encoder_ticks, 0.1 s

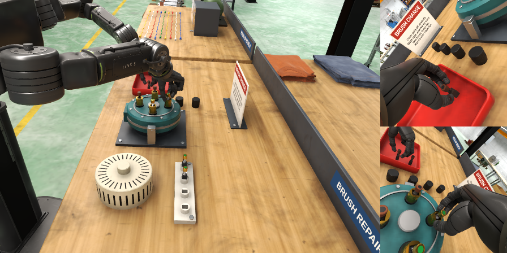R joints 94 11 -98 78 100 -45 -4, 541 119 1008, -2 5 -100, 36 93 4, 19, tips 12 24 104, 20 55 105, 5 55 105, -8 34 56, -18 33 50. L joints 107 100 -125 132 53 -43 35, 401 353 925, 5 -1 -100, -98 17 -5, 20, tips 12 -23 104, 20 -56 105, 5 -56 105, -8 -34 55, -18 -33 50. Torso joints 728. Base. Camera 731 -655 1435, -12 82 -56, 98 19 7
3121,2175,936,2937,3186,1540,2006,19,12,24,104,20,55,105,5,55,105,-8,34,56,-18,33,50,3270,3190,621,3546,2650,1556,2449,20,12,-23,104,20,-56,105,5,-56,105,-8,-34,55,-18,-33,50,728,0,0,2048

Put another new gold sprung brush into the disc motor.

3148,2178,944,2941,3202,1521,2016,19,13,24,104,20,55,105,5,55,105,-8,34,55,-18,34,50,3284,3207,667,3563,2706,1511,2415,20,12,-23,104,21,-55,105,5,-56,105,-8,-34,55,-18,-33,50,728,0,0,2048
